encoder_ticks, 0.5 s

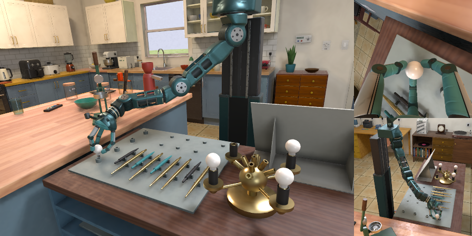R joints 49 45 41 63 -42 100, 597 -434 61, 47 -16 -87, -88 3 -48, 36, tips 0 -23 152, 25 14 152, -23 14 152. Torso joints 743. Base. Camera 1201 335 481, -82 -48 -31, -49 87 -6
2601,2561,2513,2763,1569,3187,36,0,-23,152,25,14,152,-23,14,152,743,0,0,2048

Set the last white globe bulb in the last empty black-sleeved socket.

2588,2481,2817,2660,1365,3368,21,0,-14,148,13,7,147,-11,8,147,743,0,0,2048
